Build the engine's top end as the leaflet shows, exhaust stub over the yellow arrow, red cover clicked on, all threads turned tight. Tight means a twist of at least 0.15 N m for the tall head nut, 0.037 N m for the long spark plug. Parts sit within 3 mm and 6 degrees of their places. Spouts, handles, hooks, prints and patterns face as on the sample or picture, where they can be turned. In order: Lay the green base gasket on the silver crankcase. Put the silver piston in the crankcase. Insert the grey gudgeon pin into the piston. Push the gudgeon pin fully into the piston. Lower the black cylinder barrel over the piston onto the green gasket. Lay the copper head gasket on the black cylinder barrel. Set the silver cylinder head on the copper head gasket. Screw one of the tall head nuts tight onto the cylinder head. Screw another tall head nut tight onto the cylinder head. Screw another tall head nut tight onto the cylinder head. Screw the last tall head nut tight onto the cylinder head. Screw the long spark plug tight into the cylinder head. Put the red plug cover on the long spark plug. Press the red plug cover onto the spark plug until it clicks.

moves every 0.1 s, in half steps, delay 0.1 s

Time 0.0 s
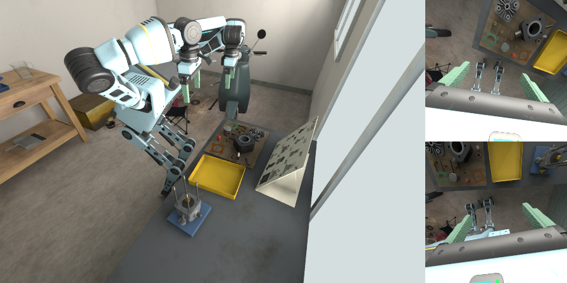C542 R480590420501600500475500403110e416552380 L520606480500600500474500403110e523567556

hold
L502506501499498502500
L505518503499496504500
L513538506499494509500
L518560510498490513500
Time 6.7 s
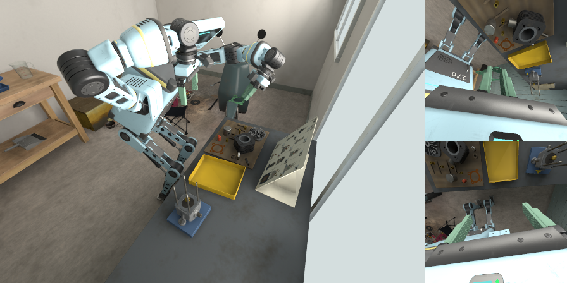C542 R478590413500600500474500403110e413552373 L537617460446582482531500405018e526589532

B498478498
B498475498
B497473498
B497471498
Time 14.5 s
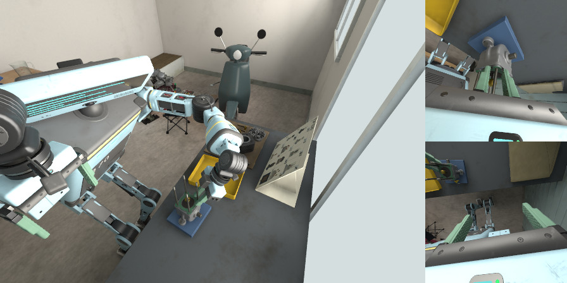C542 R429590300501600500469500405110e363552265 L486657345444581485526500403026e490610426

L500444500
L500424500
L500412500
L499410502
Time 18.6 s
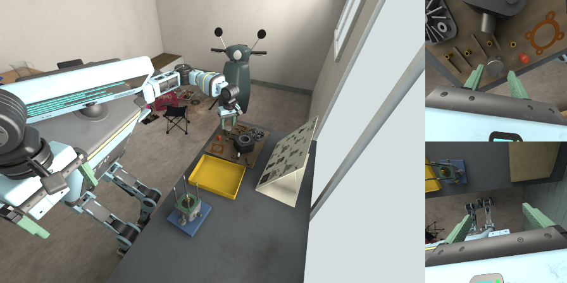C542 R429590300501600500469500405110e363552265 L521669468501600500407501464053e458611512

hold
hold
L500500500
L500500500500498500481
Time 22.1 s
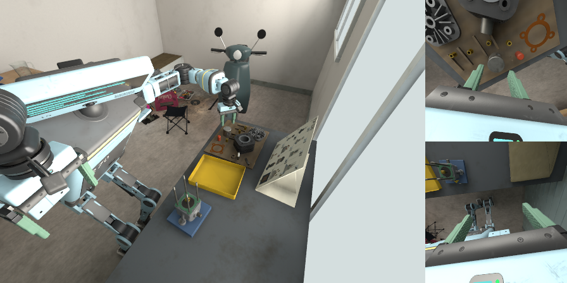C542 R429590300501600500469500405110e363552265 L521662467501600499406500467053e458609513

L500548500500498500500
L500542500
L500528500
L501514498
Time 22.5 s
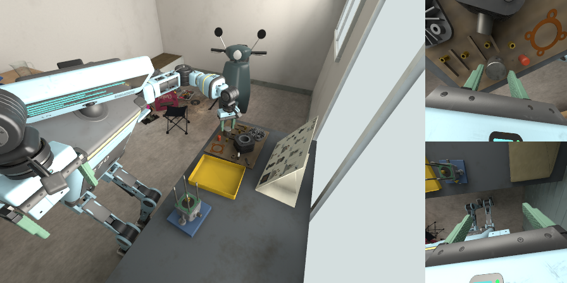C542 R429590300501600500469500405110e363552265 L521671467500600499406500466053e458611512

hold
hold
L499498502500500500481
hold
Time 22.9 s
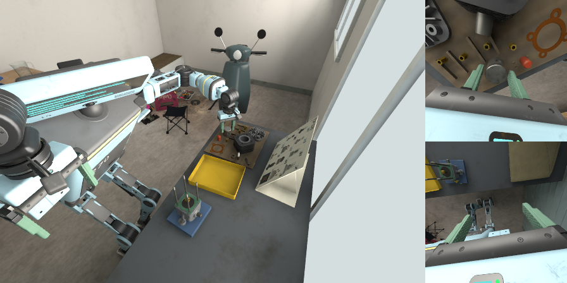C542 R429590300501600500469500405110e363552265 L521672467501600499406500466053e458612512

L500500500
hold
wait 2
L500488500
L499474497
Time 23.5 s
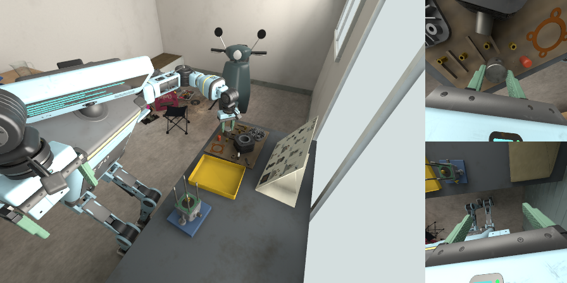C542 R429590300501600500469500405110e363552265 L521672467500600499406500466044e458611512

L498450489500498500500
L493432476500494500500e508478496
L483428450500488500500
L475436427500484500500
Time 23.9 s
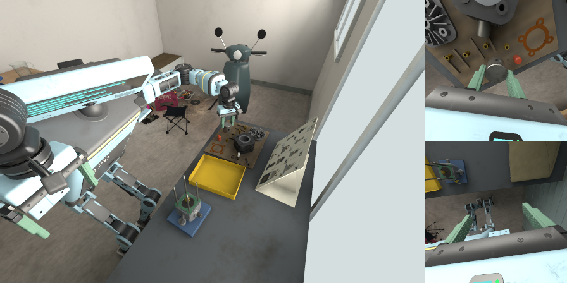C542 R429590300501600500469500405110e363552265 L520661463501600499407500463044e459609512

L470448412500484500500
L471454408500484500500
L468458408500486500500
L468458408500486500500
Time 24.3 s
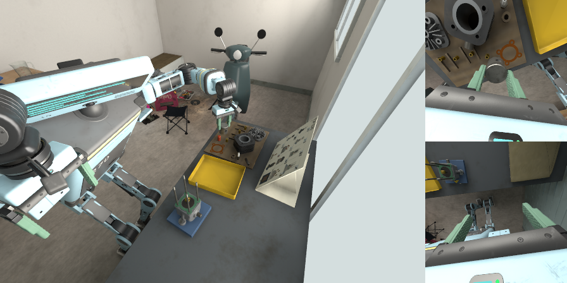C542 R429590300501600500469500405110e363552265 L513650444501600500412501452044e465606506

Re500500500 L469458406500486500500e544474450
L469458406499486502500e543470444
L469458406499486502500e542474442
L468460408500486500500e541476436
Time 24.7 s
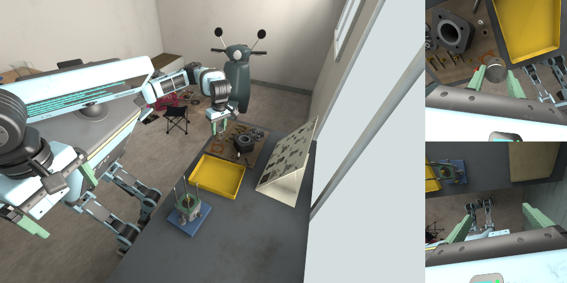C542 R429590300501600500469500405110e363552265 L506641424500600500418500443044e475601496

L468460408500486500500e539472429
L469460406500486500500e536468423
L469458406500486500500e532468418
L469456406498486499500e526464416
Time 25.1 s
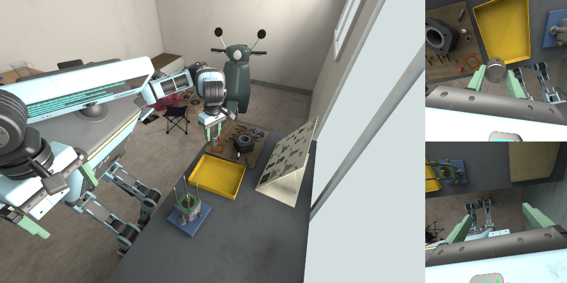C542 R429590300501600500469500405110e363552265 L499631402501600500425501434044e485593476

L468460408500486500500e519464419
L468458408500488500500
L467458407500488500500
L469458406498486499500
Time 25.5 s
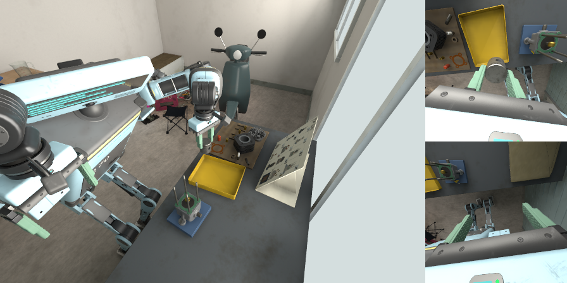C542 R429590300500600500469500405110e363552265 L492622382501600501432501427044e488586457

L471464405497484501500
L472470403498484499500e491470407
L471482400500486500500e485472405
L471492400500486500500e481480404
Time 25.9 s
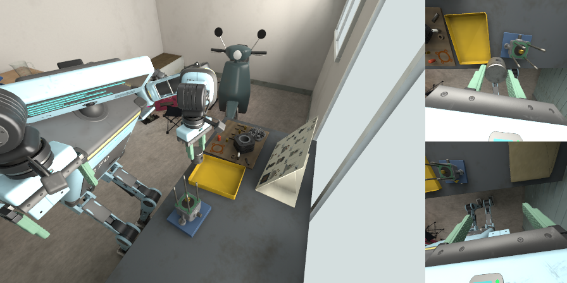C542 R429590300501600500469500405110e363552265 L486616364501600500440500420044e487581441

L478506408500486500500e480494412
L485514419498488499500e481502424
L489514442498492499500e486504447
L494512467e491504470
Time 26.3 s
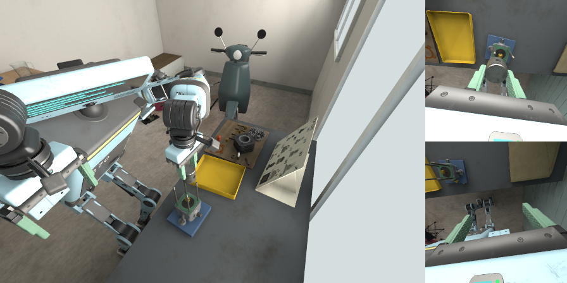C542 R429590300500600500469500405110e363552265 L481618345500600500447500415044e483579422

L497506486
hold
hold
hold
L494506505500498500500
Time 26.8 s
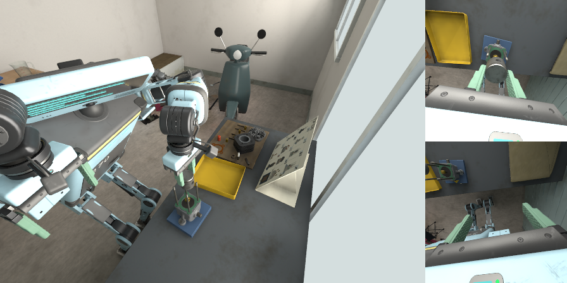C542 R429590300501600500469500405110e363552265 L481619342501600500448500415044e482579418

L487516508
L487522508
L492522504
L496522502
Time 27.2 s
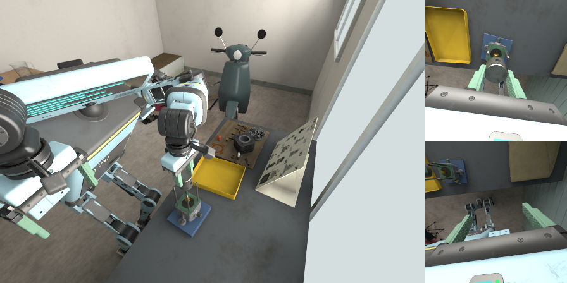C542 R429590300501600500469500405110e363552265 L479622343501600500449500414044e483581419

L499522502
L500522500
L500522500
L500522500
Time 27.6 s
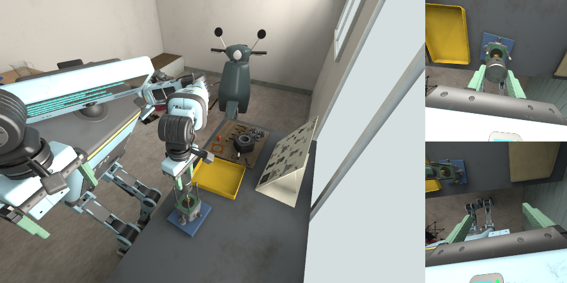C542 R429590300501600500469500405110e363552265 L478628343501600500449500414044e485584420

L500522500
L500522500
L500522500
L500520500e502504501
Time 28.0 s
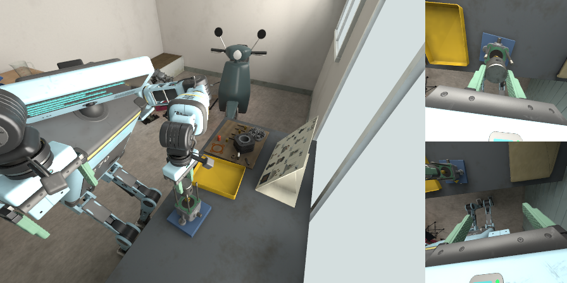C542 R429590300501600500469500405110e363552265 L478633343501600500449500414044e485586420

L500522500
L500522500
L499522502
L500520500
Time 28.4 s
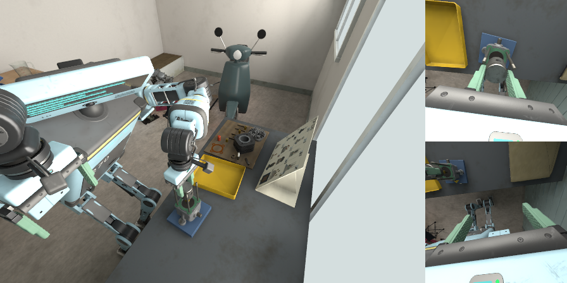C542 R429590300501600500469500405110e363552265 L479638343501600500449500414044e486588420

L500520500
L498518499
L500516500
L500516500
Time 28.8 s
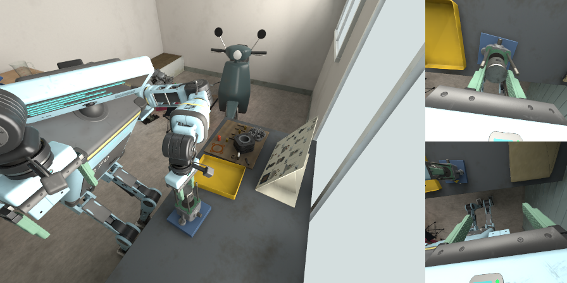C542 R429590300501600500469500405110e363552265 L478642343501600500449500414044e487590420

L500520500
L500526500
L500530500
L500526500
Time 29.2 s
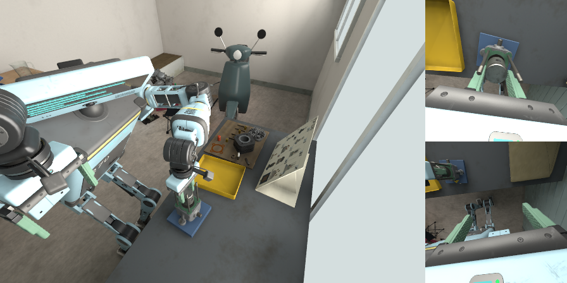C542 R429590300501600500469500405110e363552265 L479647343501600500449500414044e487593420

L500516500
L500506500
L500502500
hold
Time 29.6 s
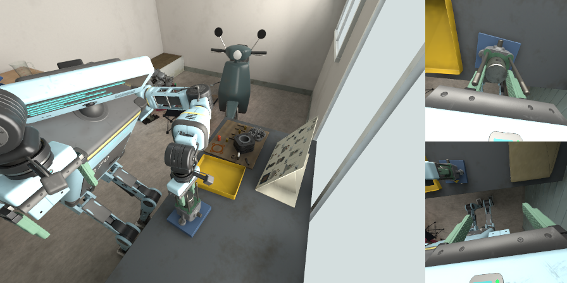C542 R429590300501600500469500405110e363552265 L479651343501600500449500414044e488595420

hold
L500500500500500500510
L500500500500500500507
hold
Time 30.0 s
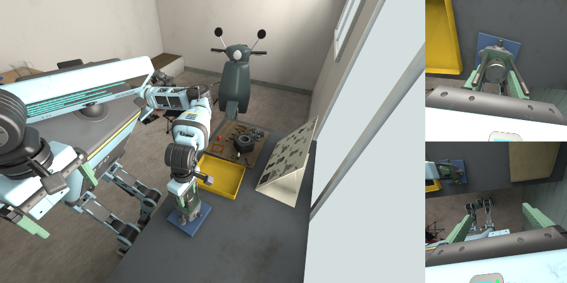C542 R429590300501600500469500405110e363552265 L479651343500600500449500414053e488595420

hold
L500498500e499494502
L500486500e498486503
L500472500e497484501
L500448500e494474501
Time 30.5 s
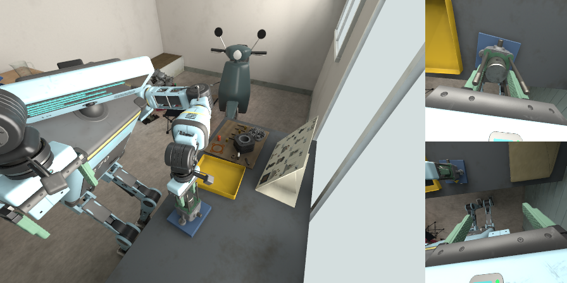C542 R429590300501600500469500405110e363552265 L479650343500600500449500414051e487594420

L500426500e492464502
L502416501e488456499
L505414506e488454504
L525432527502508504500
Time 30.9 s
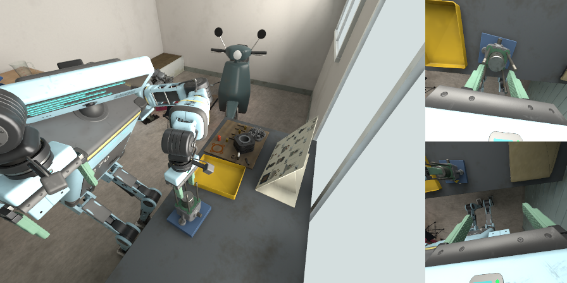C542 R429590300501600500469500405110e363552265 L479636343501600500449500414051e486587420

L548456550504516508478
L566488567506520509500
L572514576509524508500
L573532577512526508500
